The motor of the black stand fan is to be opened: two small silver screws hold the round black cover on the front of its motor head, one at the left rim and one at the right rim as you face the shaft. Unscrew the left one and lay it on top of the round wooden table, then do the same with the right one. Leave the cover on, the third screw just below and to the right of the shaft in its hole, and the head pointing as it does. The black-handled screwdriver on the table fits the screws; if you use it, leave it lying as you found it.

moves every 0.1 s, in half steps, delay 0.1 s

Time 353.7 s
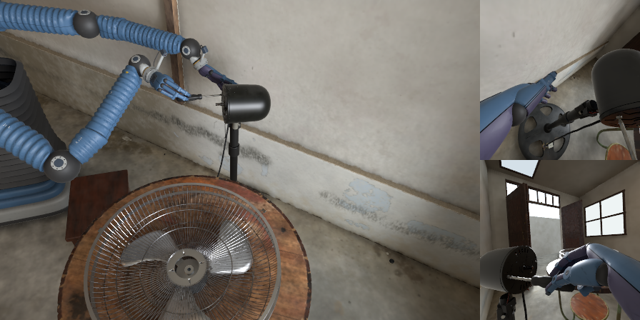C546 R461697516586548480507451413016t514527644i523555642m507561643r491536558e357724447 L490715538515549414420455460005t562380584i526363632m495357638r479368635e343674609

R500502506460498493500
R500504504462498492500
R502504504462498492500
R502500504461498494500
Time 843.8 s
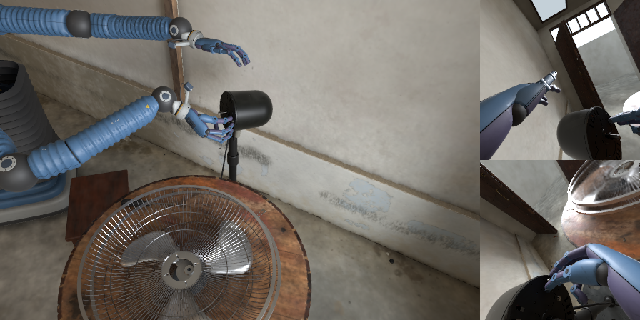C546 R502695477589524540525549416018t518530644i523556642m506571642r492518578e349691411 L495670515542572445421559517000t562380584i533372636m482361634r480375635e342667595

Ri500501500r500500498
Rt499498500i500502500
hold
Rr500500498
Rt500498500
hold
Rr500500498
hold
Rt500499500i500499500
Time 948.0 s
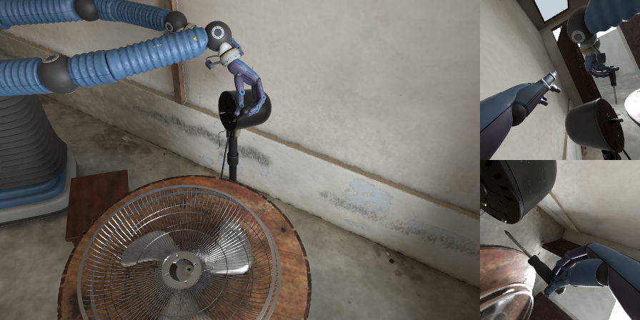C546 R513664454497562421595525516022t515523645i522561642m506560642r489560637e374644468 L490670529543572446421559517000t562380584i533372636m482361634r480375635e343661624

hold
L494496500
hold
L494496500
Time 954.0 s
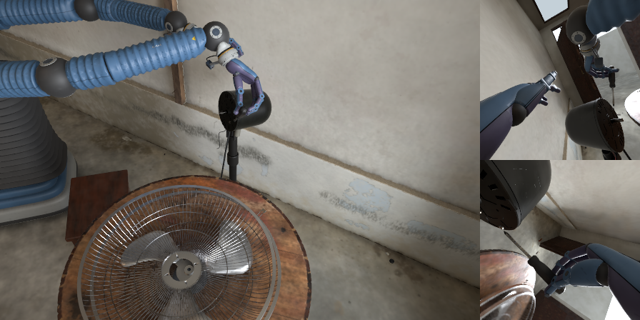C546 R512665456497564423598519512022t515524644i523561642m505560643r490560637e373645465 L490670529543572446421559517000t562380584i533372636m482361634r480375635e343661624

R498496505
hold
R497496503
R497494503
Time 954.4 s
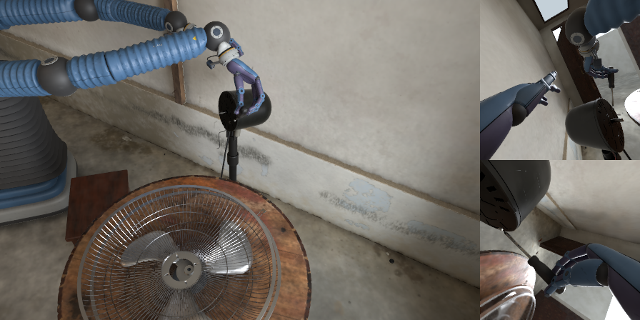C546 R513665456497564423598519512022t515524644i523561642m505560643r490560637e374645466 L490671529543572446421559517000t562380584i533372636m482361634r480375635e343661624

hold
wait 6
R494496502
hold
R494496502
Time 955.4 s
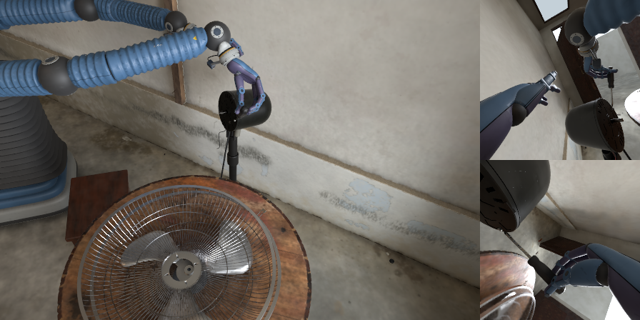C546 R513665457497564423598519512022t515524644i523561642m505560643r490560637e374645467 L490670529543572446421559517000t562380584i533372636m482361634r480375635e343661624

R493496505
L492494501
R494496502
hold
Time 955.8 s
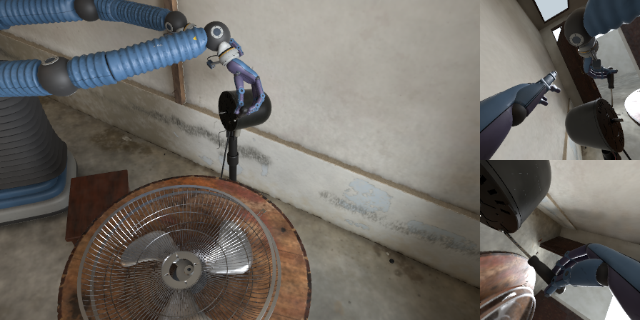C546 R513666457497564423598519512022t515524644i523561642m505560643r490560637e374645467 L489670529543572446421559517000t562380584i533372636m482361634r480375635e343661624

R494496502
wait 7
R494496502
hold
hold
R494494500
R492494501
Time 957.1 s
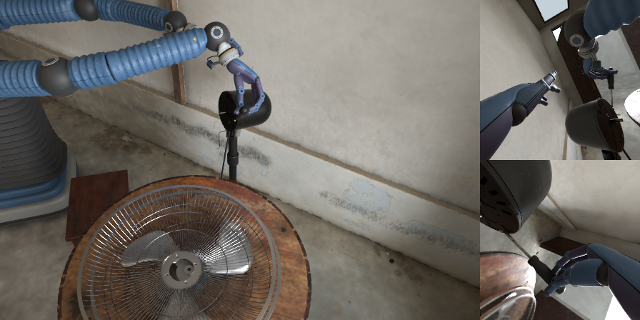C546 R513666457497564423598519512022t515524644i523561642m505560643r490560637e374645466 L489670529543572446421559517000t562380584i533372636m482361634r480375635e343661624

hold
R494494500
Rt501529498i498484494r500496499
hold
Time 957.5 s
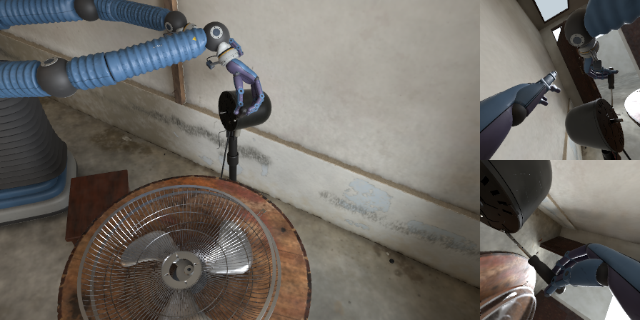C546 R512666457497564423598519512022t515524644i523562642m505560643r490560637e373645466 L489670529543572446421559517000t562380584i533372636m482361634r480375635e343661624

hold
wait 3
R494494500
hold
R494494500
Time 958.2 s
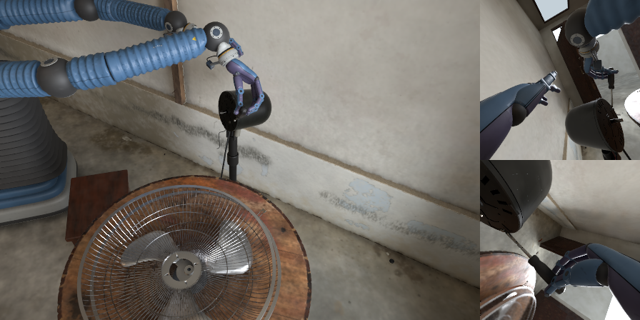C546 R512666457497564423598519512022t515524645i522562642m505560643r489560637e373645465 L489670529543572446421559517000t562380584i533372636m482361634r480375635e343661624

hold
hold
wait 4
R499494503499496503500
R502494506499492503500
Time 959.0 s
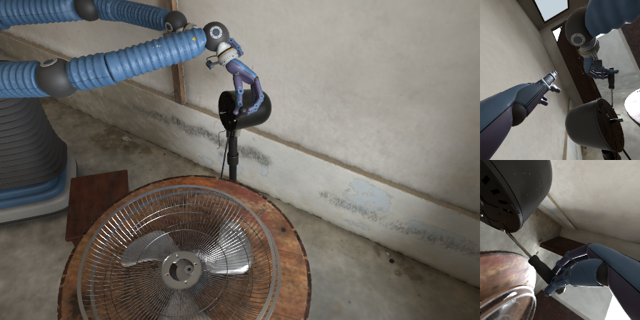C546 R512666457497564423597519512022t515524645i522562642m505560643r489560637e373645465 L489670529543572446421559517000t562380584i533372636m482361634r480375635e343661624

R505494507499488503500
R504496505499488503500
R504496505499488503500
R505494507498490501500e504504526
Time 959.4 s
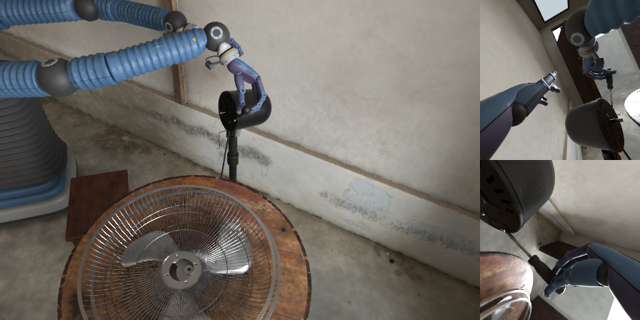C546 R515666458502563422596521519022t515524645i522562642m505560643r489560637e374645466 L489670529543572446421559517000t562380584i533372636m482361634r480375635e343661624

R503494507496490502500
R503492507499490503500
R500496504499492503500
hold
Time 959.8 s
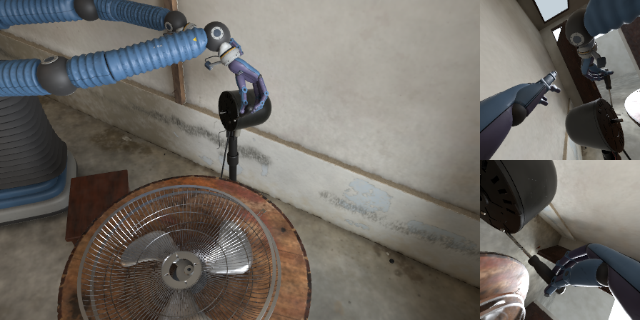C546 R517666459506562422594523526022t515524645i522562642m505560643r489560637e374645467 L489670529543572446421559517000t562380584i533372636m482361634r480375635e343660624

hold
hold
hold
hold
hold
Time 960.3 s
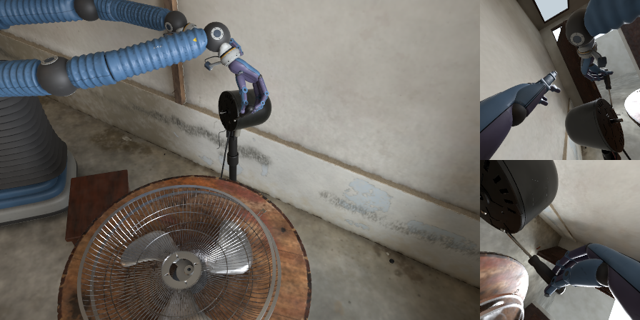C546 R517666459507562422594523527022t515524645i522562642m505560643r489560637e373645466 L489670529543572446421559517000t562380584i533372636m482361634r480375635e343660624

R499494503500496500500
R502494504501492502500
R502496506499490503500
R500496506499490503500
R502496506499490503500
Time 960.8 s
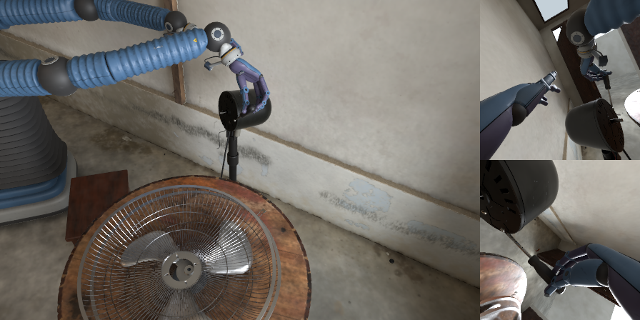C546 R518666459510562422592524531022t515524645i522562642m505560643r489560637e374645467 L489670529543572446421559517000t562380584i533372636m482361634r480375635e343661624

R502496506499490503500
R503496507499490503500
R500496506499492503500
hold
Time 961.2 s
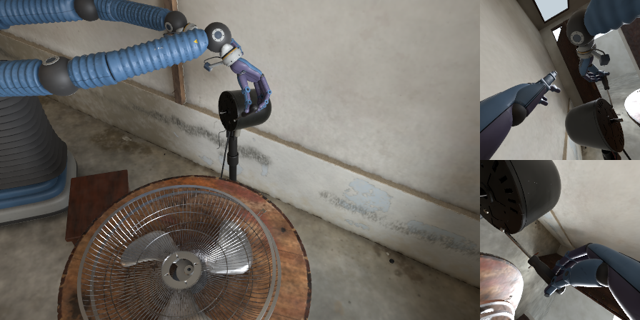C546 R520666460514562422589526537022t515524645i522561642m505560643r489560637e374645468 L489670529543572446421559517000t562380584i533372636m482361634r480375635e343661624

R494494502500498500500
hold
hold
hold
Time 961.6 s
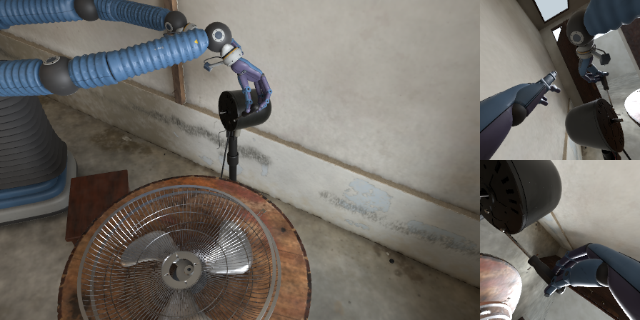C546 R521666461515562423588527539022t515524645i522561642m505560643r489560637e374645468 L489670529543572446421559517000t562380584i533372636m482361634r480375635e343660624

hold
hold
R496494502500498500500
R497494503501496502500
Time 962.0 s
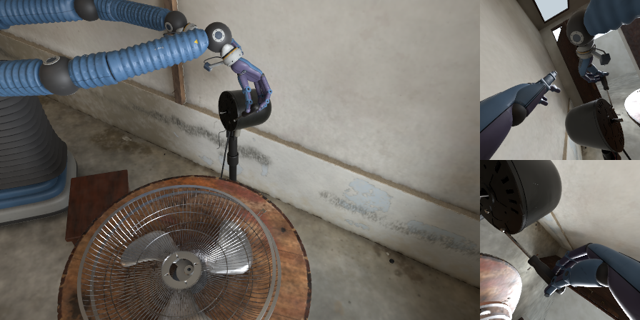C546 R521666461515562423588527539022t515524645i522561642m505560643r489560637e374645468 L489670529543572446421559517000t562380584i533372636m482361634r480375635e343661624

R497496503501494502500
R497496503500494500500
R498496501500494500500
R497496503501494502500
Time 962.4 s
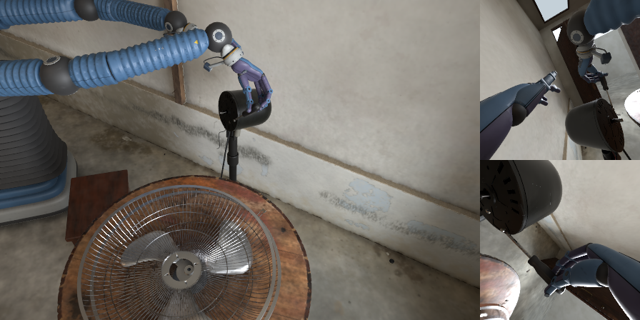C546 R521666461518562423586528542022t515524645i522561642m505560643r489560637e374646468 L489670529543572446421559517000t562380584i533372636m482361634r480375635e343661624

R498496505499494503500
hold
R495494504500498500500
hold
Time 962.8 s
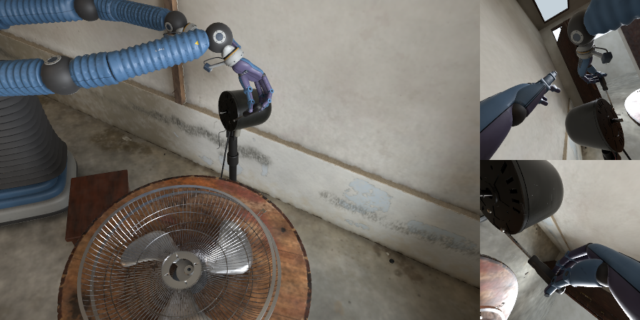C546 R522666462520562424584529545022t515524645i522561642m505560643r489560637e374646470 L489670529543572446421559517000t562380584i533372636m482361634r480375635e343661624

hold
hold
Rt500529498m501492498
hold
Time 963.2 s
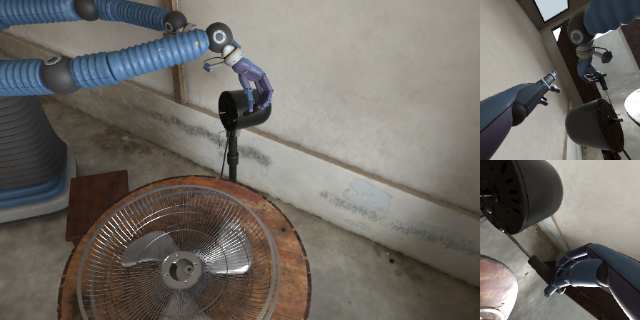C546 R522666462520562424584529546022t515524645i522561642m505560643r489560637e374646470 L489670529543572446421559517000t562380584i533372636m482361634r480375635e343661624

hold
hold
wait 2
R492494501
hold
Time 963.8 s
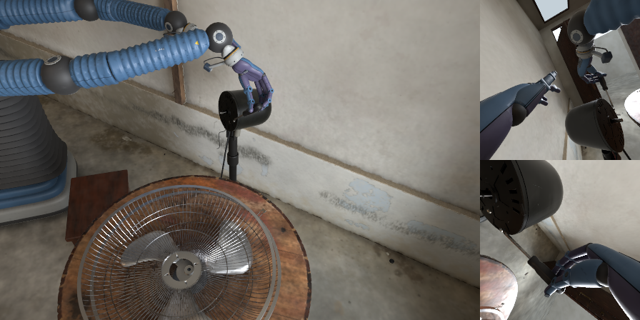C546 R522666462520562424584529546022t514524645i522561642m506560643r489560637e374646470 L489670529543572446421559517000t562380584i533372636m482361634r480375635e343661624

hold
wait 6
Rt502529497m499492496
R496494502
hold
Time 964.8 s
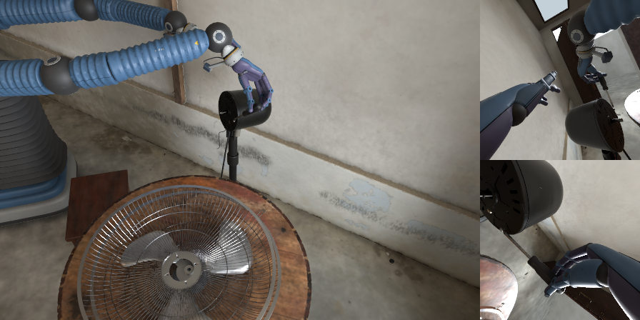C546 R522666462520562424584529546022t514524645i522561642m506560643r489560637e374646469 L489670529543572446421559517000t562380584i533372636m482361634r480375635e343661624

R494494502
R495492498
R495488498
R497486497
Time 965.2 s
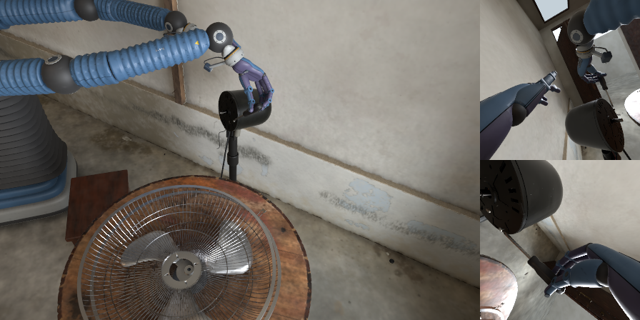C546 R523666461520562424584529546022t514524645i522561642m506560643r489560637e375646471 L489670529543572446421559517000t562380584i533372636m482361634r480375635e343661624

R496484495
R495482493
R494482490
hold
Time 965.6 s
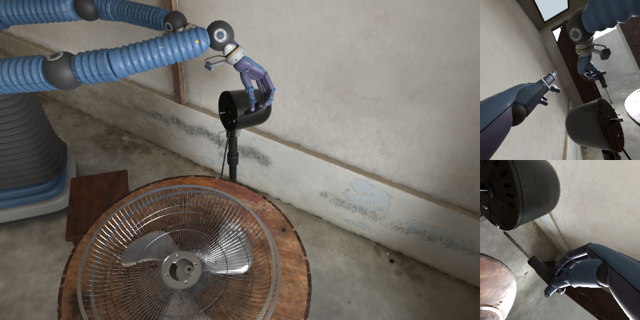C546 R524664460520562424584529546022t514524645i522561642m506560643r489560637e375645475 L489670529543572446421559517000t562380584i533372636m482361634r480375635e343661624

hold
hold
hold
hold
R478488494502502499500
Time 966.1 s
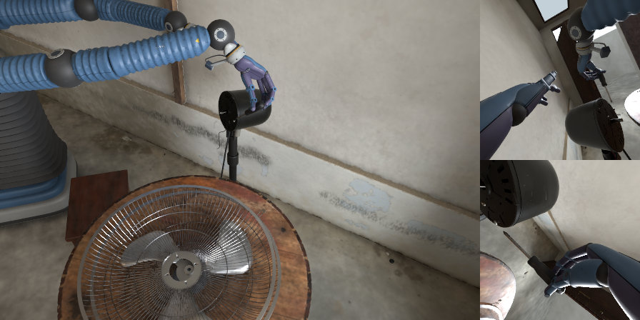C546 R524663459520562424584529546022t514524645i522561642m506560643r489560637e375644476 L489670529543572446421559517000t562380584i533372636m482361634r480375635e343661624

R465484484
R447480470506506500500
R424476462511510500500e468498386 Le504516483
R413480462514518498500e466498391
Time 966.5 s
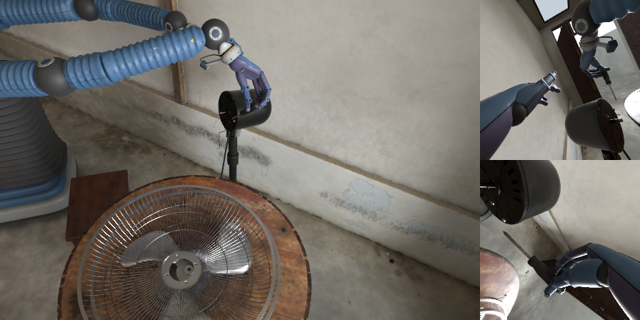C546 R518661456518564425585528545022t514524645i522561642m506560643r489560637e372644461 L489670528543572446421559517000t562380584i533372636m482361634r480375635e343660624

R422496474519526499500e471506425
R437508489522530500500
R443520493522530500500
R446518490522532500500 L496496502
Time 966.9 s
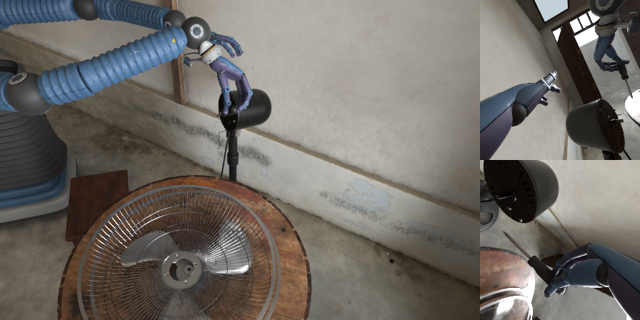C546 R502661450508572431592522533022t514524645i522561642m506560643r489560637e364643440 L489670529543572446421559517000t562380584i533372636m482361634r480375635e342661624

R443514489521532498500
R442514491520532496500t503530497i498485495 L492492501
R442516491518534497500
R445516492518534497500e486514471
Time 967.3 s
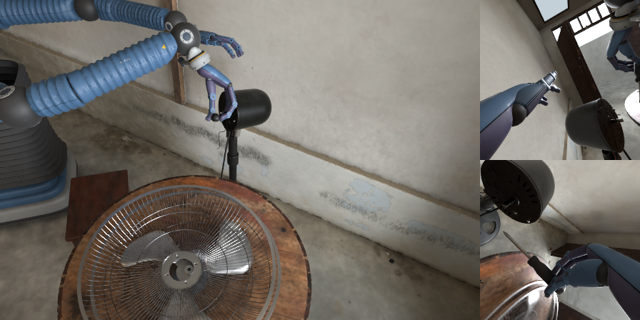C546 R490667448495582443598516514022t514524645i522561642m506560643r489560637e359647429 L489670528543572446421559517000t562380584i533372636m482361634r480375635e343661624

R445516492518534497500e486512471
R443516489516534498500e480516467
R443518489514534498500
R444516491514534497500
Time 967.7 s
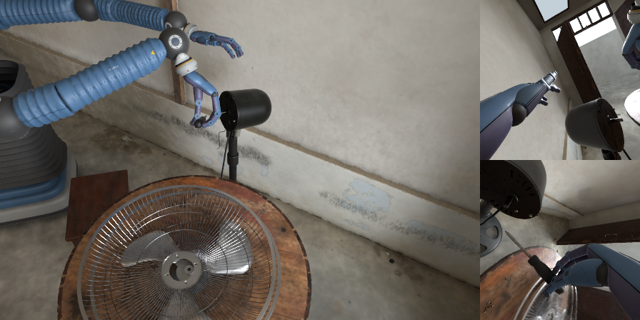C546 R478672447484588456599513491022t515524645i522562642m506560643r489560637e354649421 L489671529543572446421559517000t562380584i533372636m482361634r480375635e343661624

R442518491513536495500
R442518491513536495500
R442518491511534495500
R442518489511534495500e478518468
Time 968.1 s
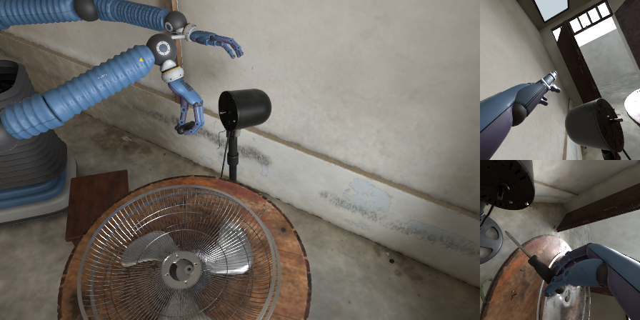C546 R466677446479593470594511467022t515524645i522562642m506560643r489560637e349653412 L489671529543572446421559517000t562380584i533372636m482361634r480375635e343661624

R442518489510536494500e476514469
R442518491508536494500
R440518492508536492500
R442522489508536492500
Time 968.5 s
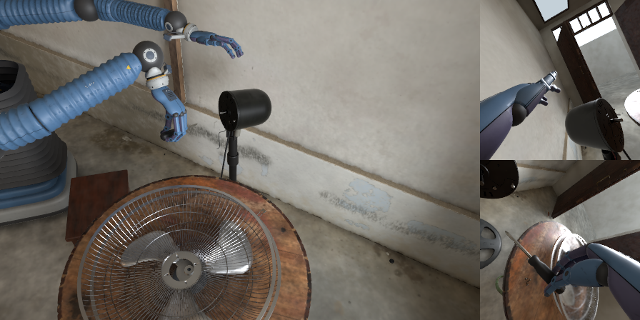C546 R454682444477596483583510445022t515524645i522562642m506560643r489560637e342656404 L489670529543572446421559517000t562380584i533372636m482361634r480375635e343661624

R442524485506536493500
R445536477506536493500
R447552466503536492500
R450560458502536490500t501529498i499484494r501496499e461526464
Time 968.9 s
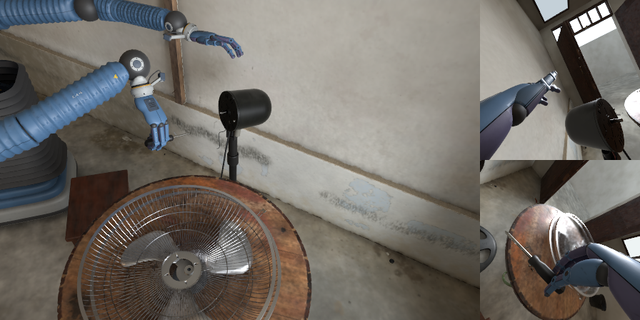C546 R442689441480598493566508425022t515524645i522562642m506560643r489560637e335661396 L489670529543572446421559517000t562380584i533372636m482361634r480375635e343661624

R451564455502536490500e457524464
R449562456502536490500e455526464
R449562456500536489500e459526469
R449564456500536489500e457524470
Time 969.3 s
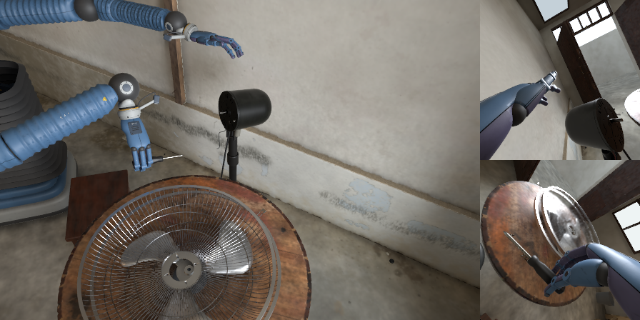C546 R432703432487599499544505410022t515524645i523561642m506560643r490560637e325666388 L489670529543572446421559517000t562380584i533372636m482361634r480375635e343661624

R450566458499534487500
R460568460498530490500
R475570465499524492500
R487562475500516494500
